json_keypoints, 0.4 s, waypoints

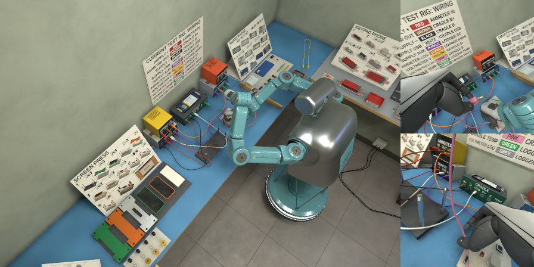R 572 216 31, -6 34 -94, 98 18 0, 11, tips 15 29 124, 15 65 125, 6 44 74. L 552 229 297, -3 -34 -94, -100 8 0, 0, tips 8 -35 124, 17 -54 126, 6 -46 63. Base. Camera 76 1067 1474, 35 -40 -85, -77 -64 -1
{"right": {"points": [579.6, 175.6, 143.2, 557.0, 213.5, 30.6, 587.3, 218.9, 30.5], "thumb": [15.0, 28.7, 124.3], "index": [15.0, 65.3, 125.3], "middle": [6.2, 43.6, 74.3]}, "left": {"points": [554.8, 270.2, 410.0, 541.7, 230.1, 297.2, 561.7, 228.5, 297.3], "thumb": [8.4, -35.0, 123.6], "index": [16.8, -54.4, 125.9], "middle": [6.2, -45.6, 62.8]}, "base": [0.0, 0.0, 0.000]}

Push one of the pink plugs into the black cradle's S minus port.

{"right": {"points": [596.7, 173.3, 143.1, 574.2, 211.2, 30.5, 604.2, 216.5, 30.4], "thumb": [15.2, 28.7, 124.4], "index": [14.8, 65.0, 125.2], "middle": [6.6, 43.8, 74.4]}, "left": {"points": [554.8, 270.2, 410.1, 541.6, 230.1, 297.3, 561.8, 228.5, 297.3], "thumb": [12.6, -44.6, 121.0], "index": [18.3, -44.6, 122.8], "middle": [6.2, -45.6, 62.7]}, "base": [0.0, 0.1, 0.000]}
